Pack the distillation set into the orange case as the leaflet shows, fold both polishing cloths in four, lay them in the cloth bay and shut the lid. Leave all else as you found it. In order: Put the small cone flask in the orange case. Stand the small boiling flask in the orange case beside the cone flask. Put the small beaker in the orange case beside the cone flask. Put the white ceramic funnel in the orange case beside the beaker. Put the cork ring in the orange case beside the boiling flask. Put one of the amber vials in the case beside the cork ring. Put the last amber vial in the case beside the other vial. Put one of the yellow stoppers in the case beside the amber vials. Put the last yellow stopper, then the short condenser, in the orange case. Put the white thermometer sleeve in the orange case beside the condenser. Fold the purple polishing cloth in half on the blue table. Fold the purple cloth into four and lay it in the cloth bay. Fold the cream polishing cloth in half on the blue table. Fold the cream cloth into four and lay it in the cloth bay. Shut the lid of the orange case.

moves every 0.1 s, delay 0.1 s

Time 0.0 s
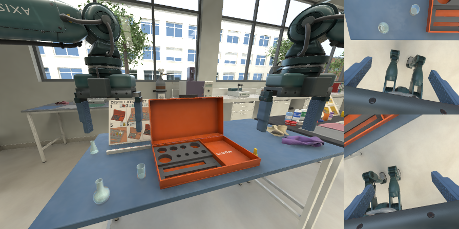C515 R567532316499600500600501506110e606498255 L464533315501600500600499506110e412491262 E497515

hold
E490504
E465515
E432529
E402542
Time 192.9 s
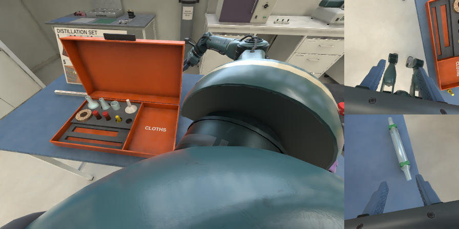C550 R509599427440579514513493599054e560545347 L417540254493600505557499582060e395499181 E445550

R475491504503496498500e485499507
R477489505503497498500e485498507
R479489505503497499500e486497506
R482490504503498499500
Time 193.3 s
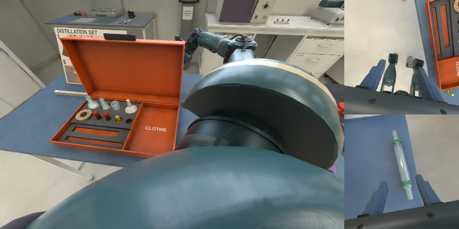C550 R498596429442580513507489599054e553545350 L417540254493600505557499582060e395499181 E445550

R486490503502498499500
R489491503502499498500
R492493503502499499500
R495496501
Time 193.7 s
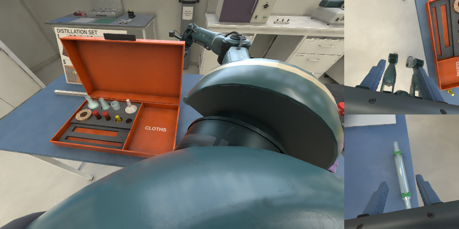C550 R492592430443581515504485599054e549544352 L417540254493600505557499582060e395499181 E445550

R499498501
hold
R500500500
hold
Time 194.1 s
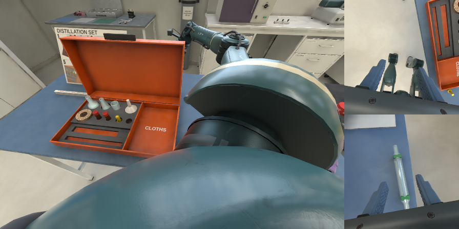C550 R490591430443581515504484599054e548544352 L417540254493600505557499582060e395499181 E445550

R500501500500500500497
R498504500500500499497
R495508500500500498496
R491514500500500497500
R488518501500501496496
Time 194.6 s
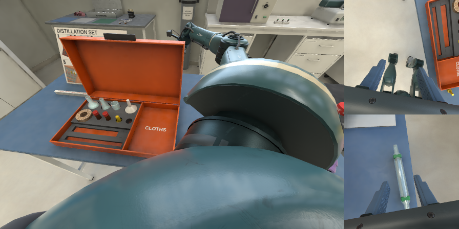C550 R490592431444582515504484599047e547544352 L417540254493600505557499582060e395499181 E445550

R488520501500501495500
R488521502500500495495
R489522502500500497500
R490522502
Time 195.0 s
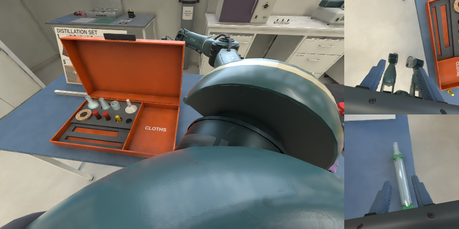C550 R484600431449585515503484599038e541547353 L417540254493600505557499582060e395499181 E445550

R493519502
R495514502
R498508501
hold
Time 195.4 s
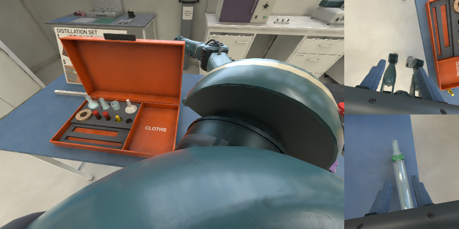C550 R481609432450585515503484599038e535550354 L417540254493600505557499582060e395499181 E445550

R500500500
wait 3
R500503501
R500505501
hold
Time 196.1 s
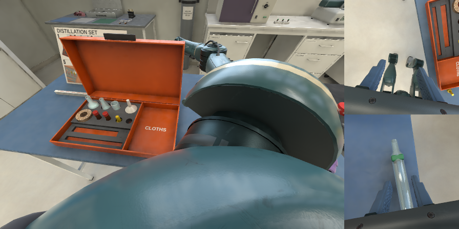C550 R481610432450585516503484599038e534551354 L417540254493600505557499582060e395499181 E445550

hold
hold
R500501500500500499496
hold
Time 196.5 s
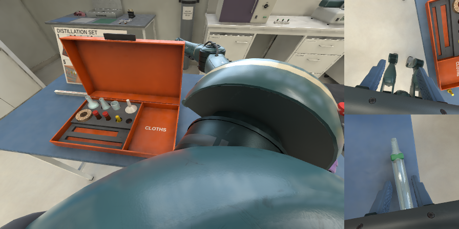C550 R481611432450585515503484599038e533551354 L417540254493600505557499582060e395499181 E445550

R500500500500500500496
hold
R500500500500500500496
R500500500
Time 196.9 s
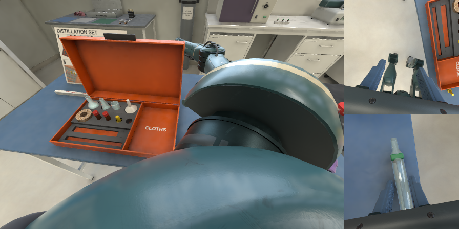C550 R481611432451586515503484599026e533551354 L417540254493600505557499582060e395499181 E445550

R500500500500500500496
hold
R500500500500500500496
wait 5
R500498500500500500505
R500496500
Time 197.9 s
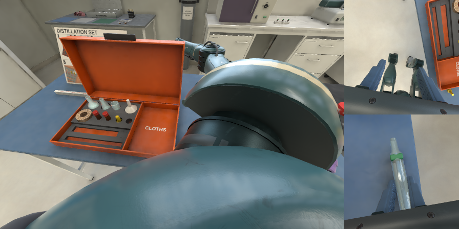C550 R481611432451586515503484599023e533551354 L417540254493600505557499582060e395499181 E445550

R501493500
R501491500
R502489500
R502490499
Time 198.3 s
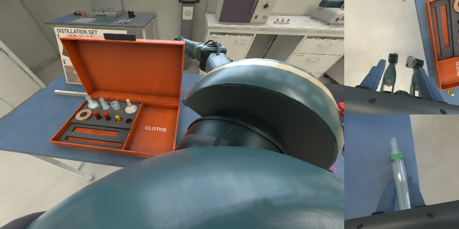C550 R481608432451586516503484599023e534550354 L417540254493600505557499582060e395499181 E445550

R502494499
R501498499
hold
hold
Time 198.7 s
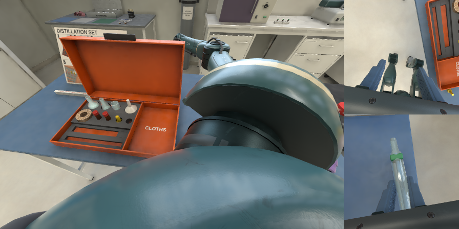C550 R482605432451586515503484599023e536549354 L417540254493600505557499582060e395499181 E445550

R503495499
R507490496
R512486494
R514483492
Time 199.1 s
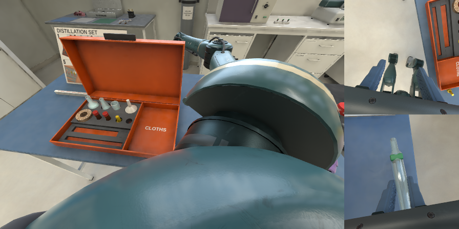C550 R483604431451586515503484599023e539548354 L417540254493600505557499582060e396499181 E445550

R516483490
R518484489
R522485487
R525486485
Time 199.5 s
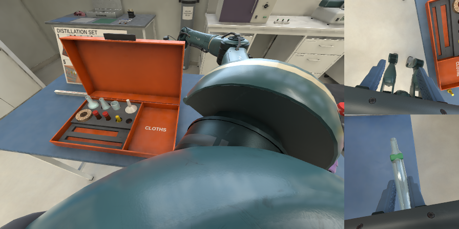C550 R490597427451586516503484599023e550544351 L417540254493600505557499582060e395499181 E445550

R528488483
R528489483
R528489483499500501500
R528489483
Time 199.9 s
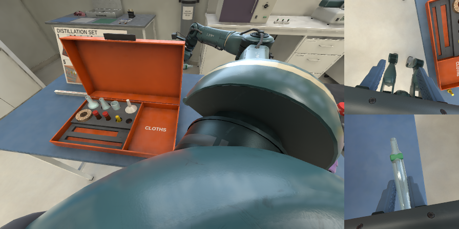C550 R502591420451586516503484599023e564540346 L417540254493600505557499582060e395499181 E445550

R529488483
R528489483e525494482
R528490482e524496481
R527490481e523496479
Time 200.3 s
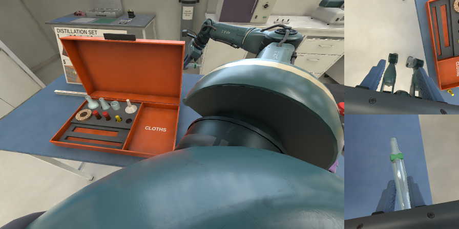C550 R514586413450585515503484599023e575536338 L417539254493600505557499582060e395499181 E445550

R526491479e522496479
R524493477e521494477
R522494475e521494475
R522494473e520494474
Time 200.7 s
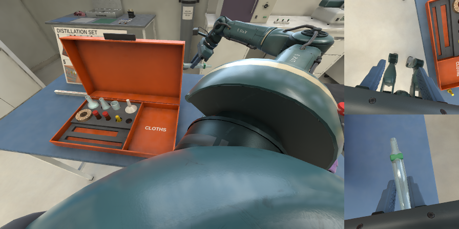C550 R525583405450585515503484599023e585534329 L417539254493600505557499582060e395499181 E445550

R521495473e519496473
R521496473
R521495473
R521495472 L500500500
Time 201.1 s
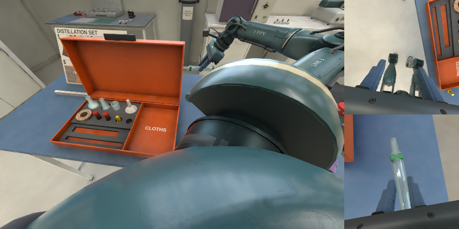C550 R534581393450585516503484599023e594533317 L417540254493600505557499582060e395500181 E445550

R521495472
R520496474e512500470
R516497479e508502478
R511497486
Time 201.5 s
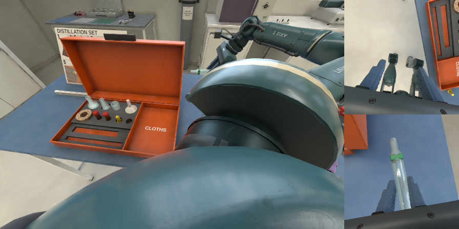C550 R543579382451586516503484599023e600531304 L417540254493600505557499582060e395499181 E445550

R505498493
hold
R500500500
hold
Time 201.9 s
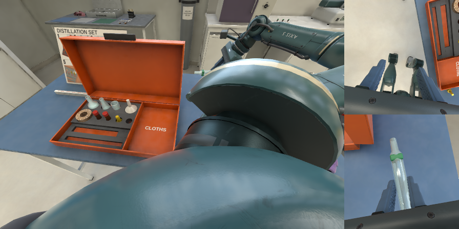C550 R546578378451586515503484599023e601531300 L417539254493600505557499582060e396499181 E445550

hold
B500502497
B500504491
B501507483
B501510476
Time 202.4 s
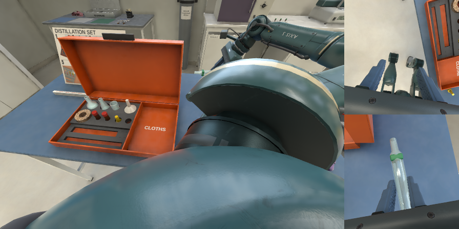C550 R546578378451586515503484599023e601531301 L417539254493600505557499582060e396499181 E445550

B501514470
B500517463
B501519457
B501521451
